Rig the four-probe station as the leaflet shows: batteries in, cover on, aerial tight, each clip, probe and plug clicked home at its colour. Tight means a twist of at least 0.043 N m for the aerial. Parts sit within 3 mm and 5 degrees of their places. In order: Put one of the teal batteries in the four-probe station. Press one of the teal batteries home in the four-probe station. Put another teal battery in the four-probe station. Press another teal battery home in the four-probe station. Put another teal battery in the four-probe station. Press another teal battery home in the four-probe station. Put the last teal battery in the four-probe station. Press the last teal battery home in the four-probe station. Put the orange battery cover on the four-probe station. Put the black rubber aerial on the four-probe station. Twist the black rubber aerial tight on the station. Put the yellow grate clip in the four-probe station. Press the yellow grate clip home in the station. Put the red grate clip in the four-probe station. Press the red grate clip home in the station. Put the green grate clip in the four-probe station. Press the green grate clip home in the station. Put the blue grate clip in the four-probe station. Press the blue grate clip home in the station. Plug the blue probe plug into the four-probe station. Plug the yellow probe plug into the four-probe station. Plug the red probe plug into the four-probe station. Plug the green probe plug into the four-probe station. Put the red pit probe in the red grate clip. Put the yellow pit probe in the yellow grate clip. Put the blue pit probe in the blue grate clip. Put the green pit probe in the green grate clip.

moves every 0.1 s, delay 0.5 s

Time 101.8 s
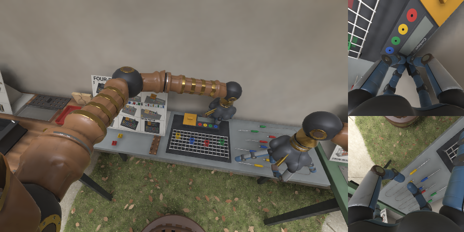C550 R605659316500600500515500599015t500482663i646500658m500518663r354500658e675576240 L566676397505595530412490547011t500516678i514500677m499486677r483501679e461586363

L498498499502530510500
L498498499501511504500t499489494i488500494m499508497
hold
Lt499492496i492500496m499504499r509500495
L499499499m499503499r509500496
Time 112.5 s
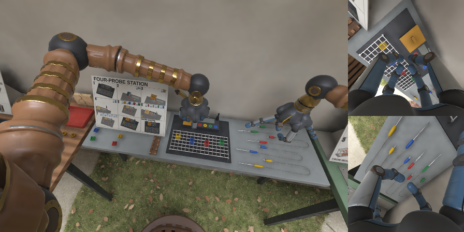C550 R627658356500600500521500598015t500482663i646500658m500518663r354500658e671575262 L520659377505598521502479598024t500522679i522500679m500478679r478500679e413559361

R499500499 L435500494496502501500e451492465
L435499494496502502500e455491464
L435500493495502502500e458491462
L436505493495502501500e463495462
L439511493496502501500e468500464
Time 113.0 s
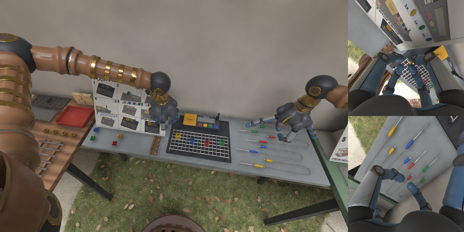C550 R627658356500600500521500598015t500482663i646500658m500518663r354500658e672575262 L484659374503599513506487599024t500522679i522500679m500478679r478500679e382554346

L446522493496502501500e475507471
L455531493496501501500
L467529495497501501500
L478521496
L489510497500501501500
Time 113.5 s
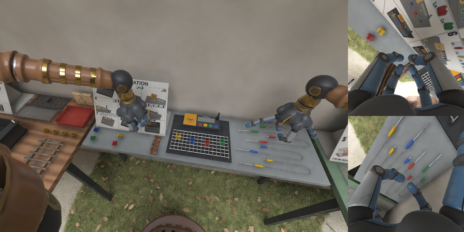C550 R627658357500600500521500598015t500482663i646500658m500518663r354500658e672575262 L450660370502600505511495599024t500522679i522500679m500478679r478500679e359551324

L496502498
L500499499500500501500
hold
L499501500t500502500i502500500m500497500r498500500
L495509505t500504500i504500500m500496500r496500500
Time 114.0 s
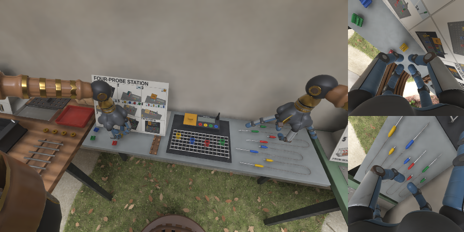C550 R628658357500600500521500598015t500482663i646500658m500518663r354500658e672575262 L430674367501600500513500599024t500522679i522500679m500478679r478500679e352557315

L493517510
L493521510500499501500
L494521507e505514508
L497517503501500500500e504510506
L499512500
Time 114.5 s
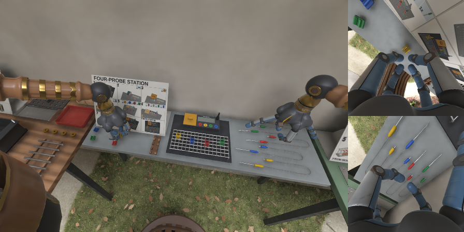C550 R627658357500600500521500598015t500482663i646500658m500518663r354500658e672575262 L429674368500600500514500599026t500523679i523500679m500477679r478500679e352558316

L499506499
hold
hold
hold
hold
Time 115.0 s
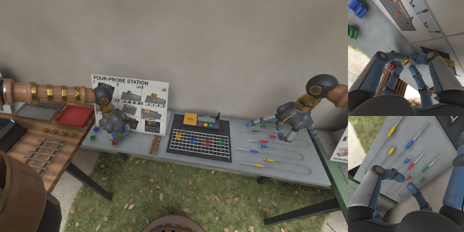C550 R627658357500600500521500598015t500482663i646500658m500518663r354500658e672574262 L427685372500600500513501599032t500526679i526500679m500475679r474500679e353564318

L501499499
hold
hold
hold
Lt500494500i494500500m500505500r505500500
hold
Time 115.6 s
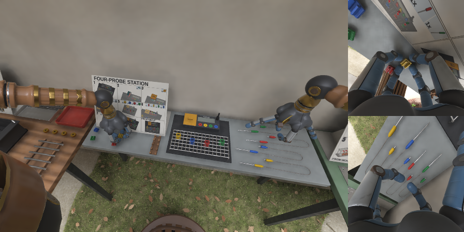C550 R627658357500600500521500598015t500482663i646500658m500518663r354500658e672575262 L427687372500600500513500599032t500526679i526500679m500475679r474500679e353565318

Lt500494500i494500500m500505500r505500500
Lt500494500i493500499m500506500r505500500
Lt500499499i498500499m500501499r505500500
Lt500497498i496500498m500503498r502500499
Lt500494496i491500495m500509495r507500496
Lt500490495i486500493m500514493r512500493
Lt500491496i488500494m500512494r511500494
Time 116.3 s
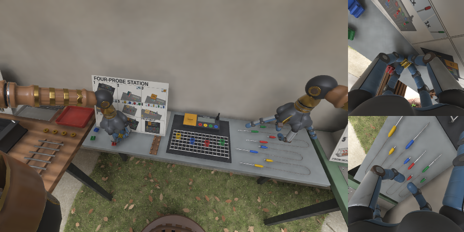C550 R627658357500600500521500598015t500482663i646500658m500518663r354500658e672575262 L427687372500600500513500599022t500520680i521500680m500479679r479500679e353565318

Lt500492496
hold
hold
L500490499
L502482499
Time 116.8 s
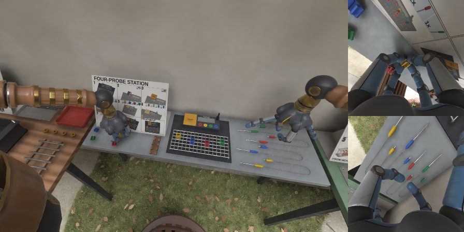C550 R627658357500600500521500598015t500482663i646500658m500518663r354500658e672575262 L427687372500600500513500599019t500519679i519500679m500480679r481500679e353565318

L508479499
L516479498
L529476498
L540475497e519489524
L550480494500501500500e528494532
